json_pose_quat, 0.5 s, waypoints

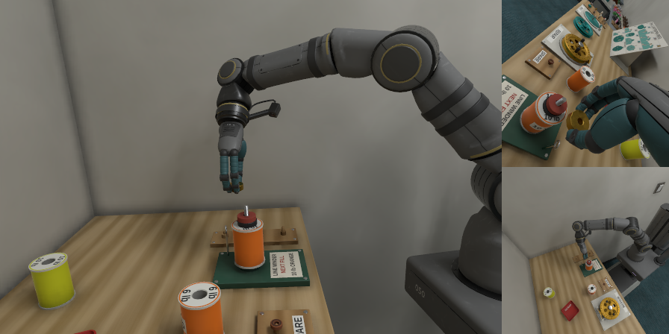R 482 -166 163, 0 0 -100, 36 93 0, 23, tips 13 23 104, 20 59 105, 6 58 105. Base. Camera 520 452 366, -11 -96 -27, -99 13 -6
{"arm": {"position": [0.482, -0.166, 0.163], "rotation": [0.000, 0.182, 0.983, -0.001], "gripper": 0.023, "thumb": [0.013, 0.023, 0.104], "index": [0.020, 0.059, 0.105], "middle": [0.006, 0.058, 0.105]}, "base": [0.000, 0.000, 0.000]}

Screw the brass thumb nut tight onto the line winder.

{"arm": {"position": [0.470, -0.126, 0.155], "rotation": [0.000, 0.119, 0.993, -0.001], "gripper": 0.007, "thumb": [0.014, 0.042, 0.098], "index": [0.018, 0.047, 0.102], "middle": [0.005, 0.049, 0.102]}}
